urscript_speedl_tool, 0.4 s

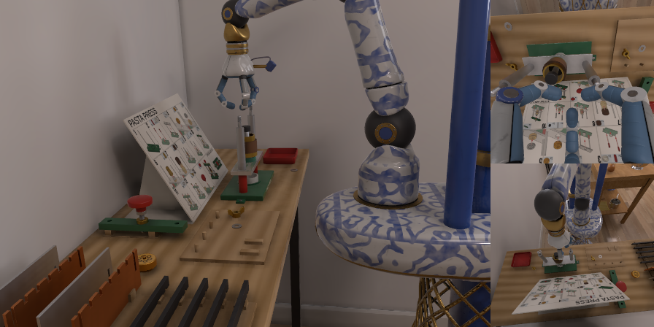R -26 230 1297, -1 100 0, -69 -1 -72, 30, tips 0 -25 132, 19 11 132, -20 11 132. Base. Camera 1273, -1 29 96, 100 5 0

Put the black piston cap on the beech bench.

speedl(in_tool([-0.039, -0.088, 0.066, 0.00, 0.02, -0.10]), a=5)
rq_move(193)
set_thumb([0.000, 0.000, 0.000])
set_index([0.000, 0.000, 0.000])
set_middle([0.000, 0.000, 0.000])
set_base([0.000, 0.000, 0.000])
